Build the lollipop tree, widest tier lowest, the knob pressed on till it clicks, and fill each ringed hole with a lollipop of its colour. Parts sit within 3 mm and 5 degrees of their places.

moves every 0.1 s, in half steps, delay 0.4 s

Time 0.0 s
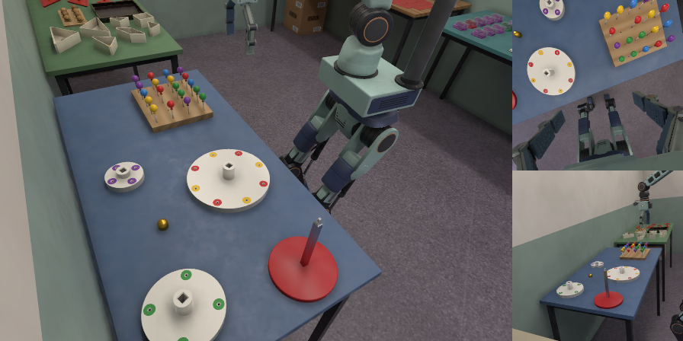C544 R495595481500600500461500592138e575493497

hold
B504501501
B514503504
B528506509
B541508513
B550510515
B555512517
B558513518
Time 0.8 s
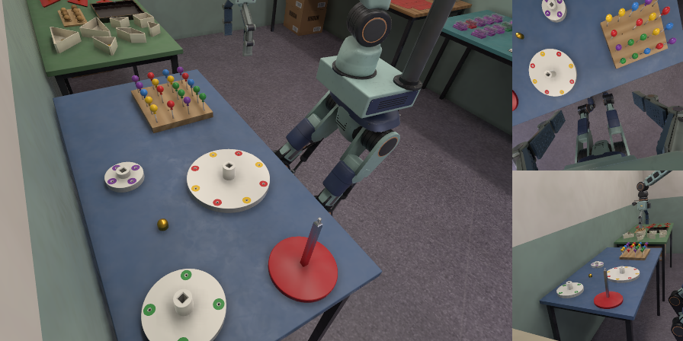C544 R490595476500600500460500592138e570493494

B557512518
B553511516
B544509514
B532507510
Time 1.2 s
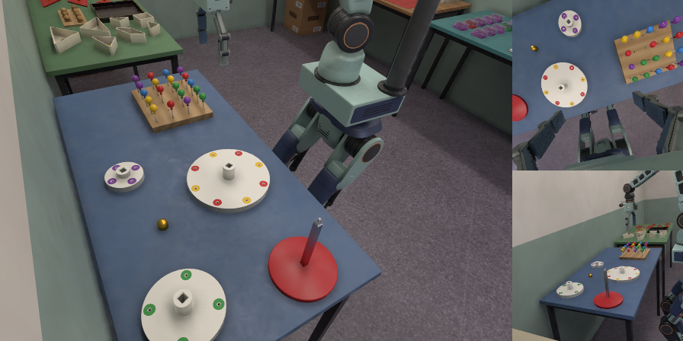C544 R472595456500600500455500589138e551493478

B518504506
hold
hold
hold
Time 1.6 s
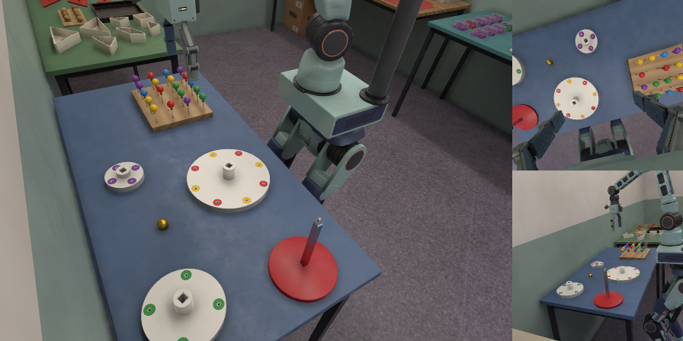C544 R457595439500600501451500587138e535493464

hold
hold
hold
R515518491502500497493
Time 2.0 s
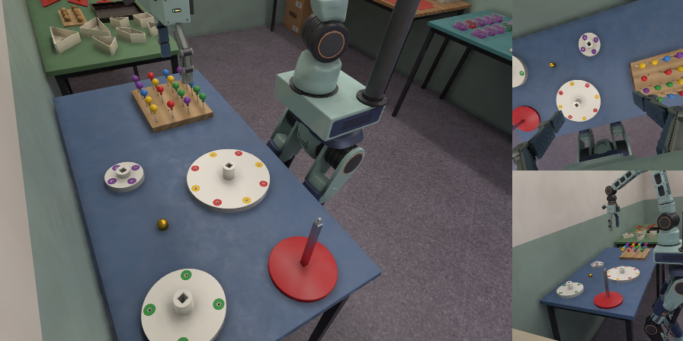C544 R457595438500600500451500587138e534493463

R529538482503500492480
R544558474506500489500
R554570467507500488479
R561576464508500486500
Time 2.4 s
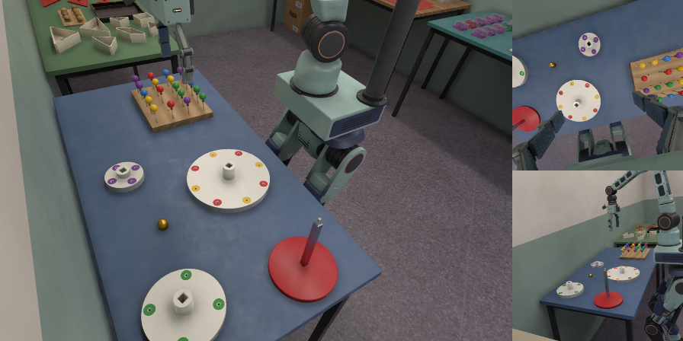C544 R458597437501600501451500587136e534493463

R560576466507498485479
R561578464507498485500
R560580463507500485480
R559582465508500486500
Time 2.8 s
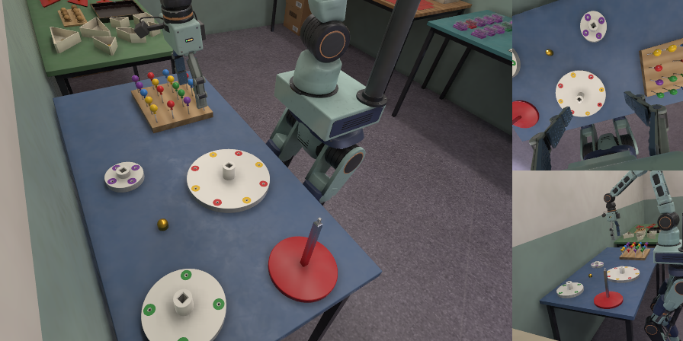C544 R469611430510599506451499587104e529494459

R551582471507500488479
R543588475507500485500
R532586482507500485485
R519570489504500488500
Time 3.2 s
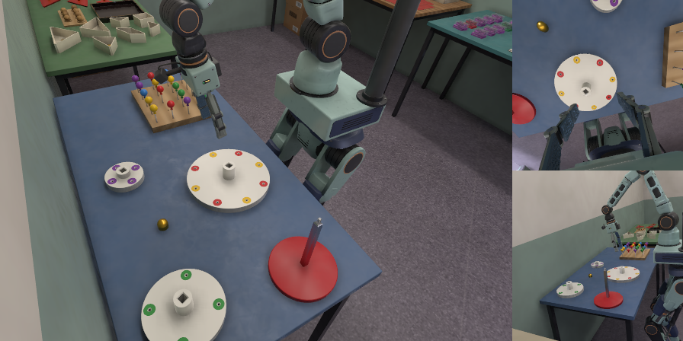C544 R482629423521597513450499587079e518499451

R508548496503500492500
R503524500
hold
hold
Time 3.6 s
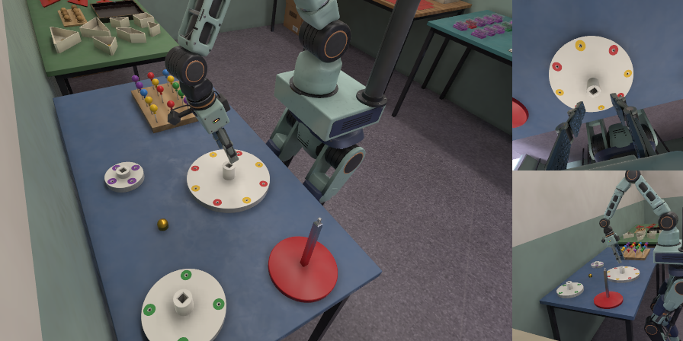C544 R490647418531593518450500587058e504510442

hold
R500516500
R501532498
R501540498
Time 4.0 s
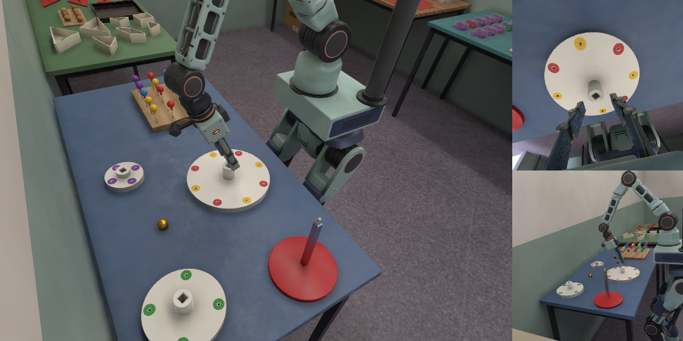C544 R490650418532593519450500587058e502512440

R500540500
R500536500
R500528500
R500516500
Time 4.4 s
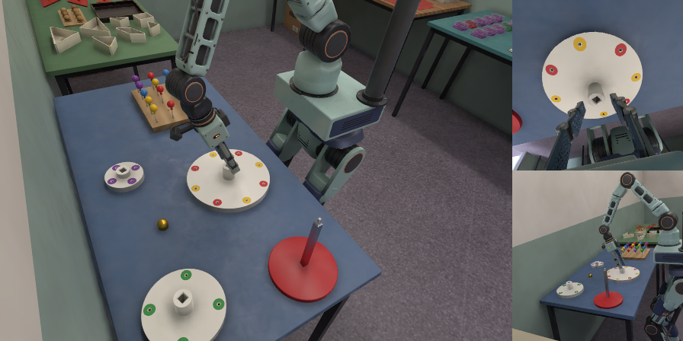C544 R490656418533593519450500587058e498515438

hold
hold
R500500500498500499470
hold
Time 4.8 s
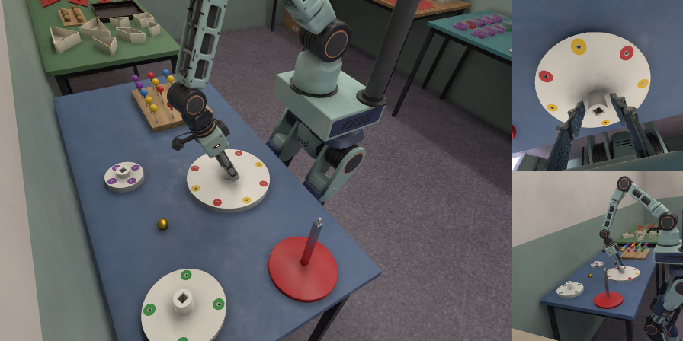C544 R490662418533593519450500587058e495519436

hold
hold
hold
hold
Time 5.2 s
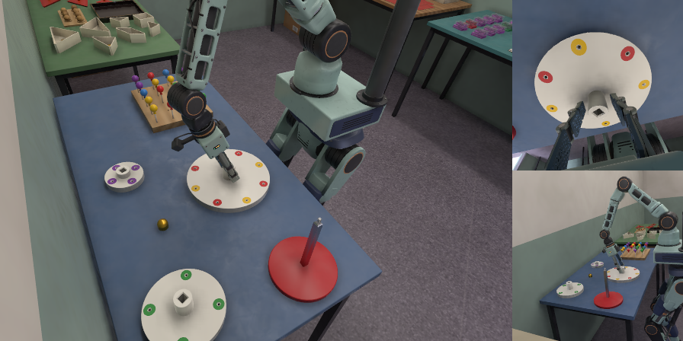C544 R490662418533593518450500587052e495519436

R499496502
R502478501
R503454500
R506428489
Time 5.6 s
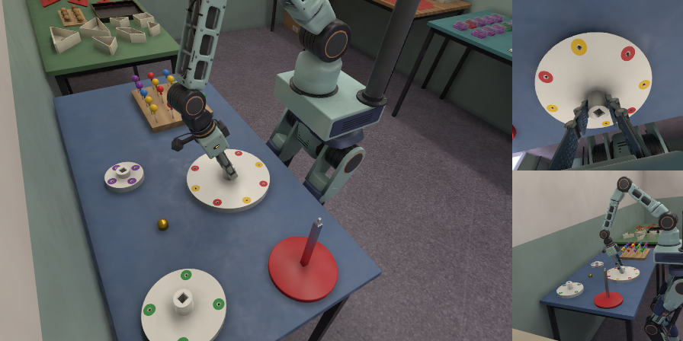C544 R490662418533593518450501587037e495519436

R513410477
R522408466
R528412458
R534416450
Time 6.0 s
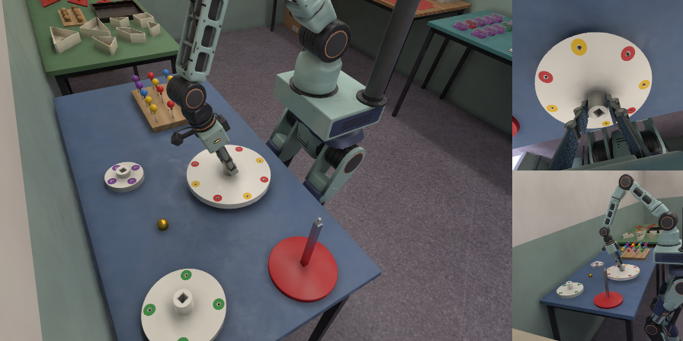C544 R491653418533593518450501587037e500514439

R534420448
R535420446
R535422446
R534426450
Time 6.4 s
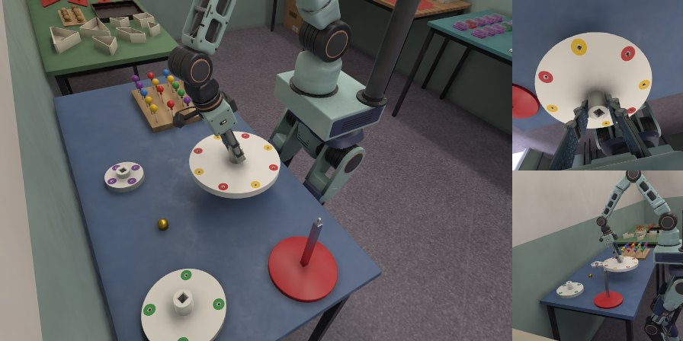C544 R497634409533593518450500587037e513504442

R532430454
R524444463
R517462475500500500500
R508480486
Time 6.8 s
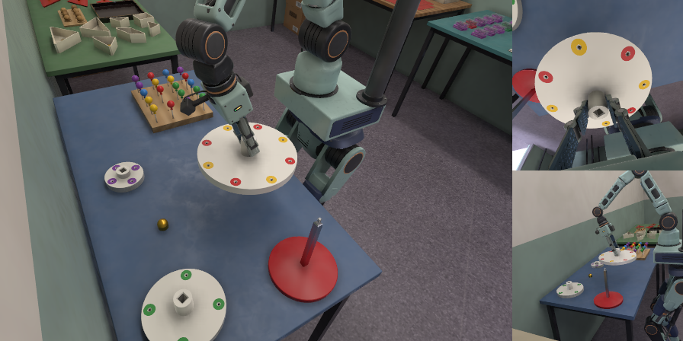C544 R504617397533593519450500587037e522500443

hold
hold
hold
hold
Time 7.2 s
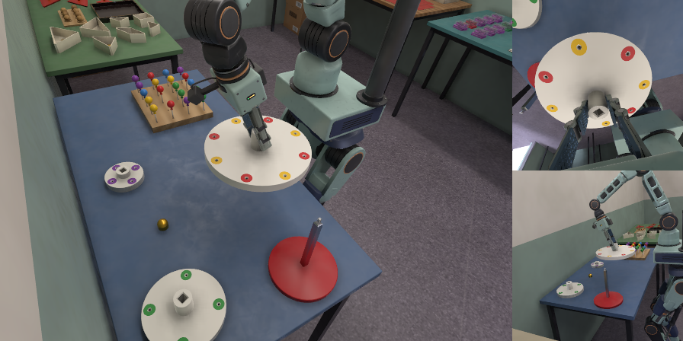C544 R508608391532593519450500587037e525499443

hold
hold
R500498503
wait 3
R513492480500506500500
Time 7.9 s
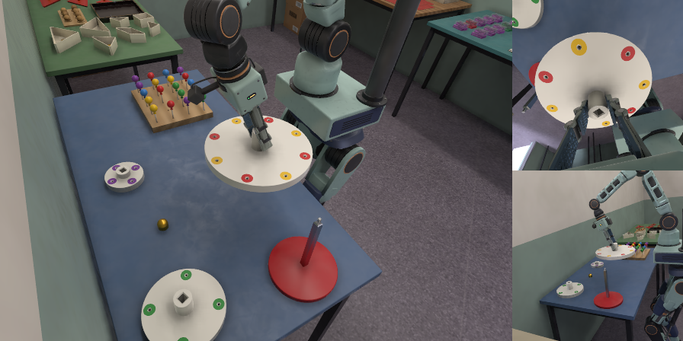C544 R508609391533593519450500587037e525499443

R527488460500510500500
R541484438500512500500
R550482424500516500500
R556482417498518499500
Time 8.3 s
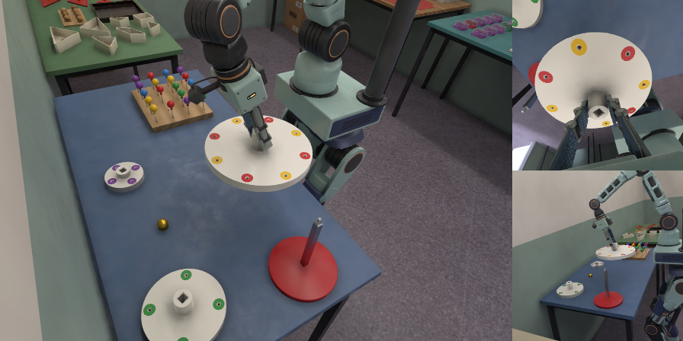C544 R509608390533593518452500588037e525499443

R557488415498520499500
R557494415498522499500
R556500417498522499500
R554508418498522499500
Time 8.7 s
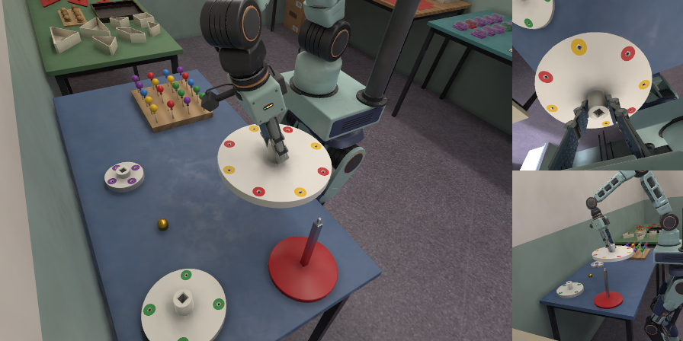C544 R520605374535593514463500593037e526500437

R550516424498522499500
R536516444498518499500
R524512463498512499500
R509506482497506500500
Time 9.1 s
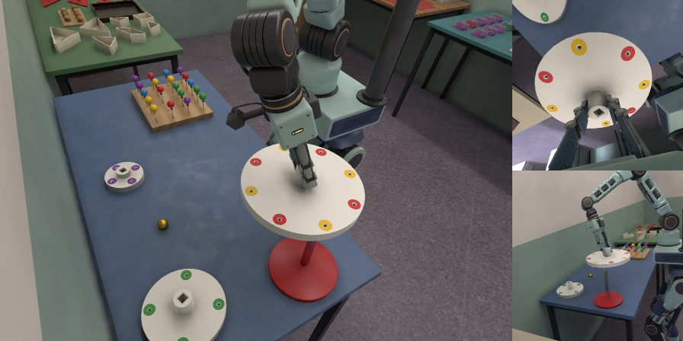C544 R532606356537593508479500598037e526504428

hold
R499496502
hold
hold
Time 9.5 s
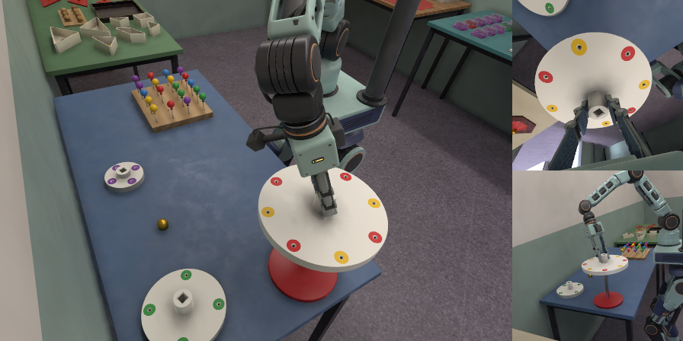C544 R538609347538593504488500599037e527507422

R500498500
R500506500500502500500
R500520500
R500528500
R500524500
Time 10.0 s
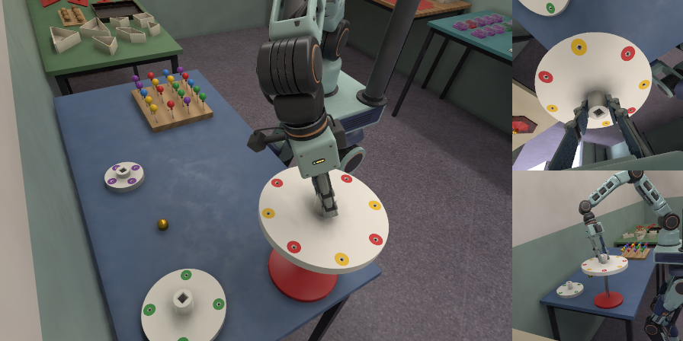C544 R538609347537593504488501599037e527507423

R500518500
R499518502
R499514502
R500504500
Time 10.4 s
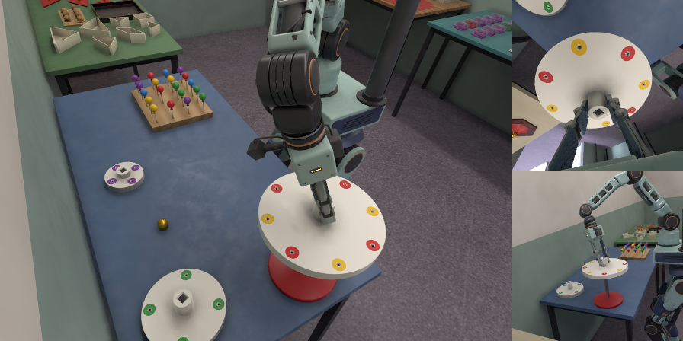C544 R538615346537593503489501599037e526508421

hold
hold
hold
hold
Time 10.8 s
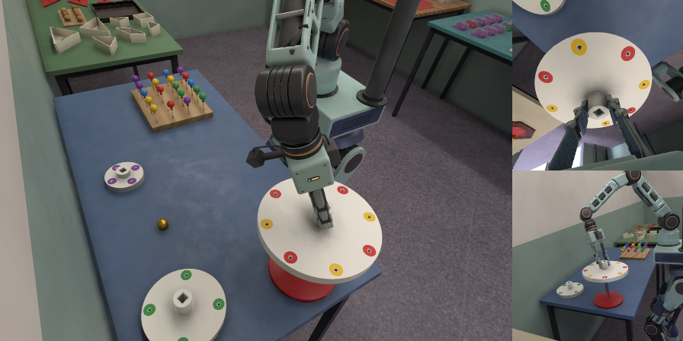C544 R538618347537593503489501599037e525510420

hold
R500496500
hold
R500496500
hold
R500500500
R500516500e488510493
R500538500
R500554500
R500562500
R500564500
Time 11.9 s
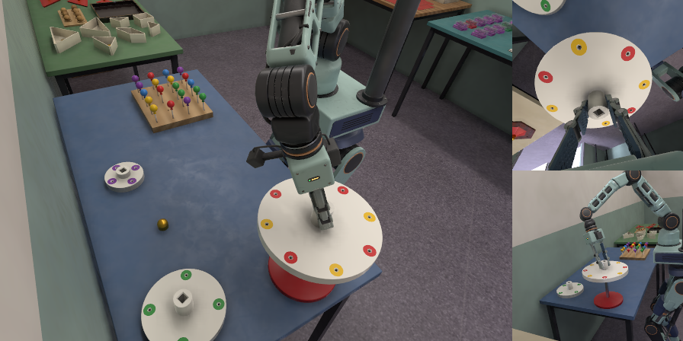C544 R538619346537593503489501599037e524510419

R500564500
R500564500
R500564500
R500558500
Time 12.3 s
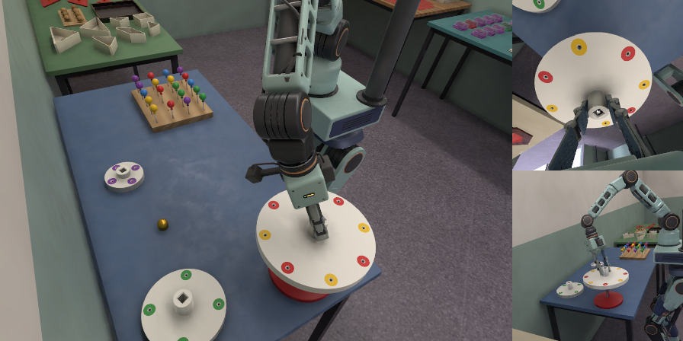C544 R538631346537593503489501599037e521516414

R500552500
R500540500
R500528500
R500516500
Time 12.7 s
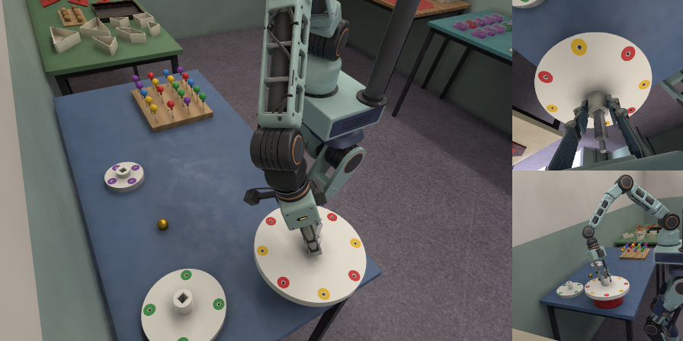C544 R538646347537593504489501599037e518523408

R500514500
R500508500
hold
hold
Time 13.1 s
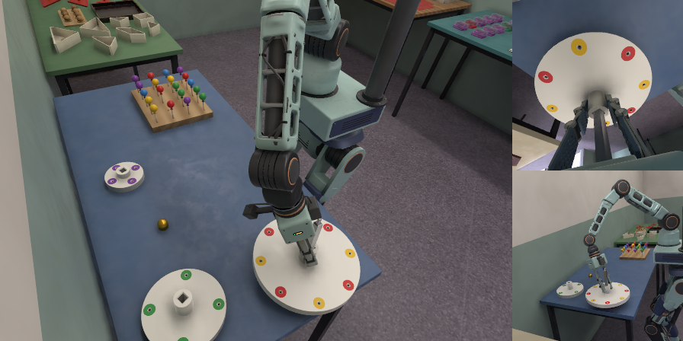C544 R538655347537593504489501599037e517527405

hold
R500500500500502500521
hold
hold
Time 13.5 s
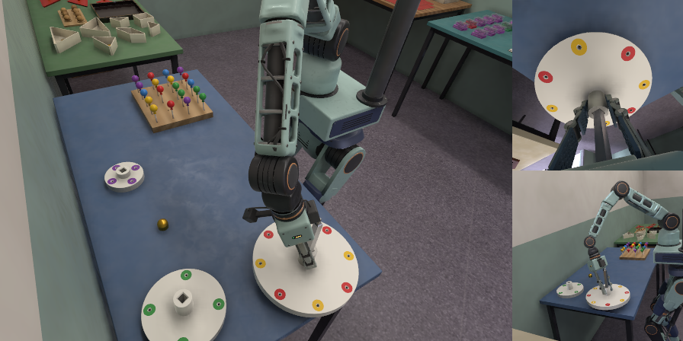C544 R538657347537593504489501599037e517528404

hold
R497496500
R490478500
R483456499
R476440499
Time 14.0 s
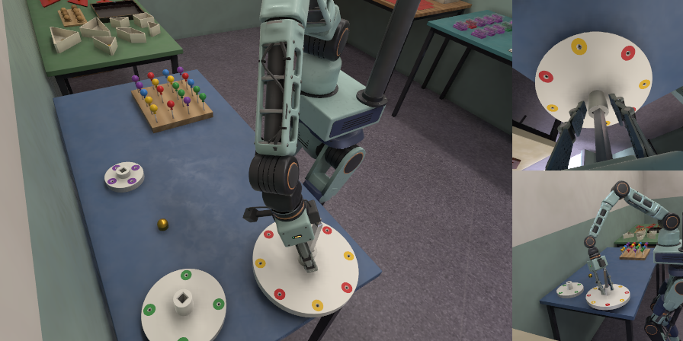C544 R538657346537593503490501599058e517528404

R472436496
R469448491501500506500
R461464485501500511500
R439484474499500514500
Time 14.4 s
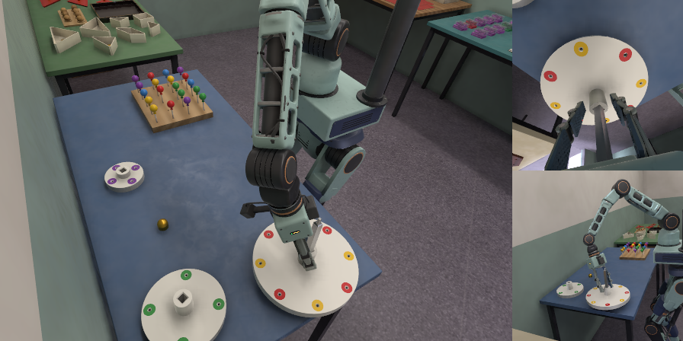C544 R536650346537593503490501599058e517523408

R416502467499500514500
R404514460500500516500
R403518459499500517500
R403518459498500516500
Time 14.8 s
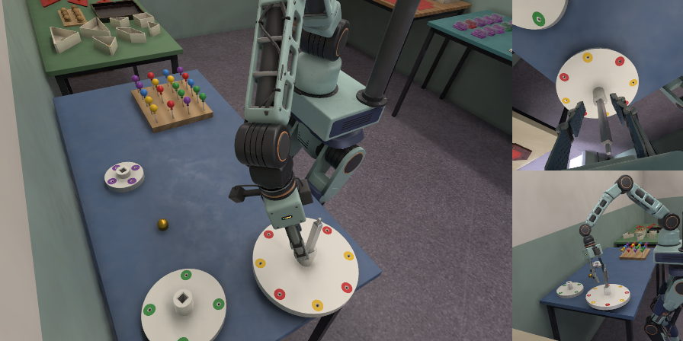C544 R528640344532595503490500599058e519520410

R403518459498500516500
R403518459498500519500
R403518459498500519500
R406518461498500519500
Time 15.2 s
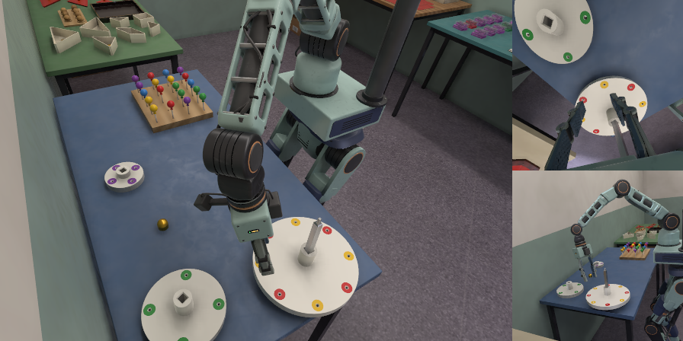C544 R507642335521598503490499599058e515529404

R410518462498502516500
R431512471497502513500
R451508482498500509500
R477504490498500506500
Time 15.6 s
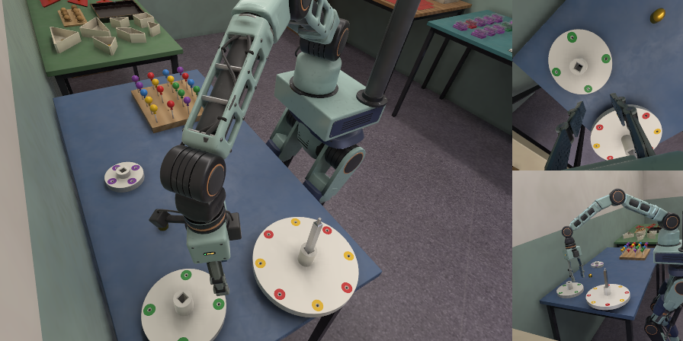C544 R485646326508600502490499599058e512542397

hold
hold
R500498500
R498502499
